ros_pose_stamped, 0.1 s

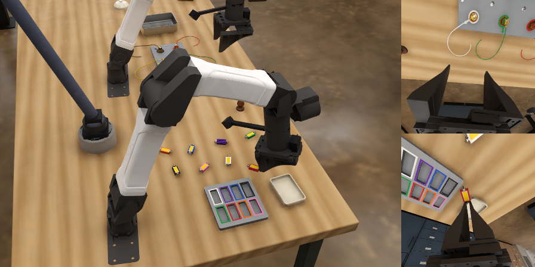R 416 -218 61, 15 -7 -99, 54 84 2, 7. L 397 294 114, -3 1 -100, -4 100 1, 75. Camera 141 -929 866, 12 72 -68, 99 -15 1
right_pose: {position: {x: 0.4158, y: -0.2180, z: 0.0614}, orientation: {x: 0.282, y: 0.956, z: -0.013, w: 0.081}}
right_gripper: {position: 0.0075}
left_pose: {position: {x: 0.3970, y: 0.2938, z: 0.1142}, orientation: {x: 0.019, y: -1.000, z: -0.004, w: 0.013}}
left_gripper: {position: 0.0750}

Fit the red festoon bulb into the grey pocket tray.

right_pose: {position: {x: 0.4038, y: -0.2392, z: 0.0640}, orientation: {x: 0.347, y: 0.934, z: -0.018, w: 0.081}}
right_gripper: {position: 0.0034}
